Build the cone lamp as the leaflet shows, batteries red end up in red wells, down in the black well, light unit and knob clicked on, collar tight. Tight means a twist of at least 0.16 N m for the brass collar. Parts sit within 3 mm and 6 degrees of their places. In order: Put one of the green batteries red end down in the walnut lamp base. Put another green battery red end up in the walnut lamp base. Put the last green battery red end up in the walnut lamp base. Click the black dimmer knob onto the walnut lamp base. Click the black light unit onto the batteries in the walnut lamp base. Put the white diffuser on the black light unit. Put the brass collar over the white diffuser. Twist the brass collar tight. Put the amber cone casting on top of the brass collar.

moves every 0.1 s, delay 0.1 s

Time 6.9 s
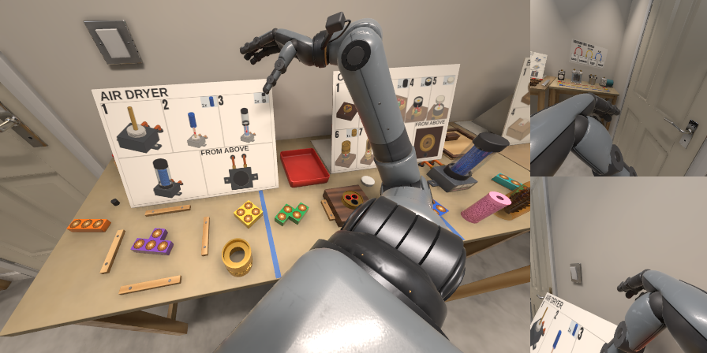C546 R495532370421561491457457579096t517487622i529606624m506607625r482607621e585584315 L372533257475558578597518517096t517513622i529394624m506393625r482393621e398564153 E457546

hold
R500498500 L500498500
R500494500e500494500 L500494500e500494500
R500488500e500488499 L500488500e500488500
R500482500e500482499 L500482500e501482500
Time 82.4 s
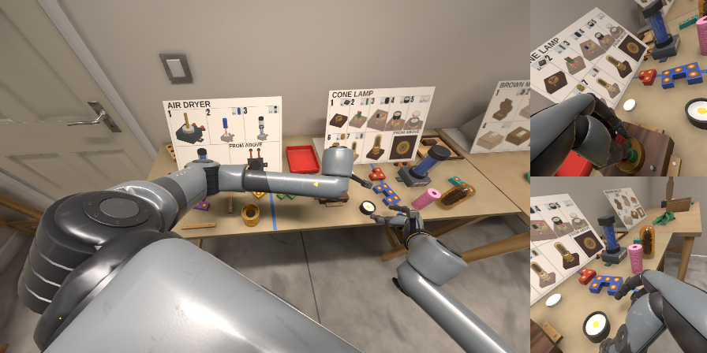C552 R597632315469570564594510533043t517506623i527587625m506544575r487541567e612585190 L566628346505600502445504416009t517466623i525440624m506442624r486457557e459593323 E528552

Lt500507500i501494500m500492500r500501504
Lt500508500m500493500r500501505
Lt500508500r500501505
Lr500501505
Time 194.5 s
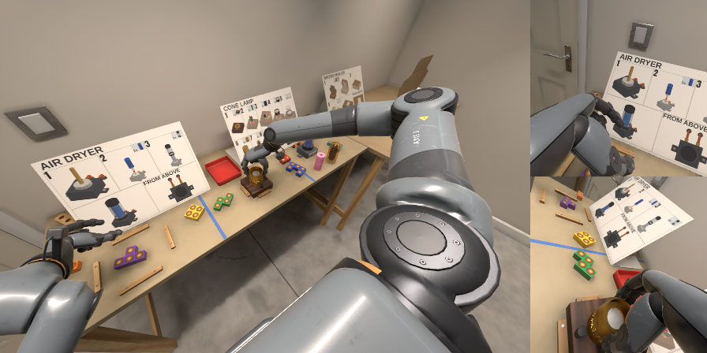C545 R491627383501600500403501523050t516511624i526579625m506578625r487541559e576538330 L397605308522569569595500469029t516485623i526423625m506456574r487460566e412611185 E467545

R500498500500524501500
R500499499501525501500e509502495
R500499499501526501500e513515495
R500499499501528501500i499485498r500501499
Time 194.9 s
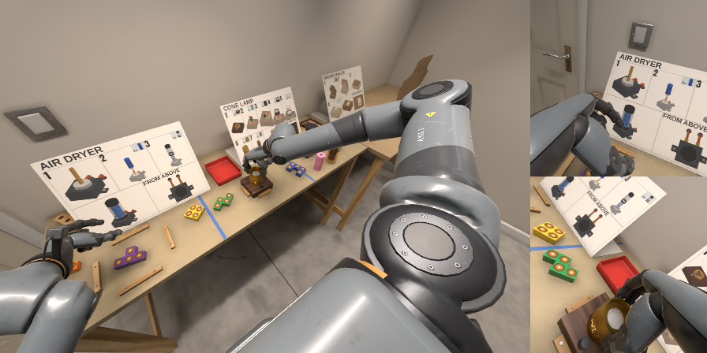C545 R491627382501600500418501557050t516511623i526579625m506578625r487542557e580538328 L397605308522569569595500469029t516485623i526423625m506456574r487460566e412611185 E467545

R500499499501530501500
R500499499500537500500
R499499499500545500500
R499499499501549500500
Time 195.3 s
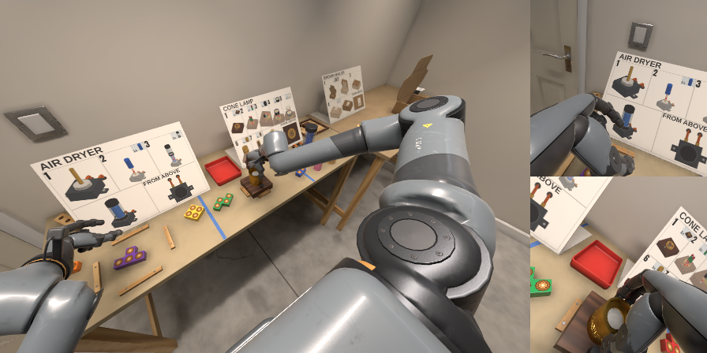C545 R490627383501600499459501591050t516511623i526579625m506578625r486543556e579544329 L397605308522569569595500469029t516485623i526423625m506456574r487460566e412611184 E467545

R499499499501550501500
R499499499500550500500e467513516
R498499499500551500500
R498499499500551499500
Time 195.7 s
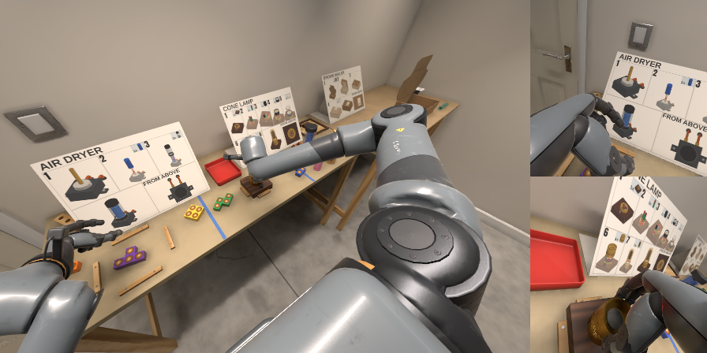C545 R491627383499600500532500595050t515511623i526579625m506578625r486543556e567550335 L397605308522569569595500469029t516485623i526423625m506456574r487460566e412611185 E467545

R498499499500548499500t505527495e459515512
R498499499500531499500
R498499499500512499500
hold
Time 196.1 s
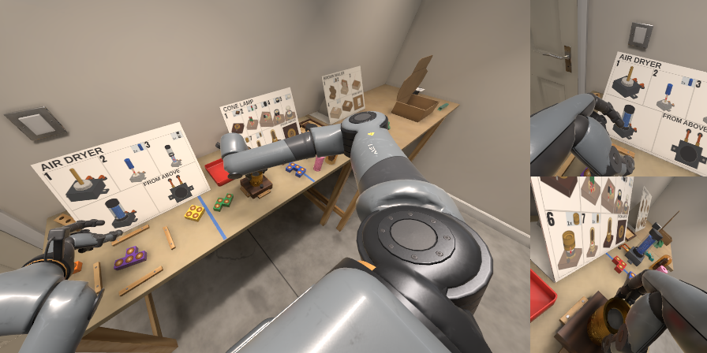C545 R491628383501600500571500570050t516511623i526579625m506578625r486543556e556554338 L397606308522569569595500469029t516485623i526423625m506456574r487460566e412611184 E467545

R498499500500500500500
Rt503522497i499488498m500488497
R498499500500499500500t501508499i500495499m500495499
R498499500500498500500t500499500i500501500m500501500
R498499500500492500500t500499500i500501500m500501500
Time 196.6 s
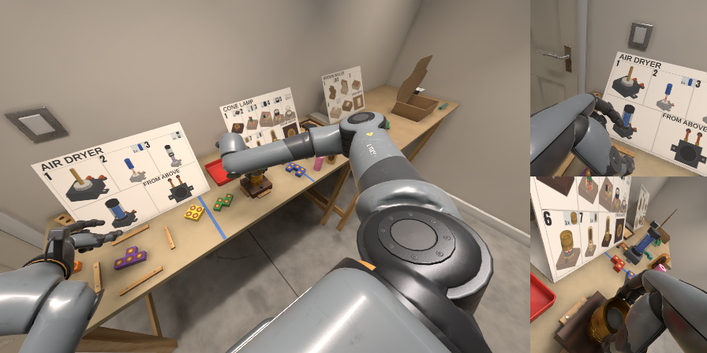C545 R491628383501600500571500570052t517511623i527580625m506578625r486543556e556554338 L397606308522569569595500469029t516485623i526423625m506456574r487460566e412612184 E467545

R498499500500485500500t500498500i500502500m500502500
R498499500500477500500t500498500i500502500m500502500
R499499499500469500500t500496500i500505500m500505500r500500501e523488494
R501500499500459500500t500497500m500506500r500499505
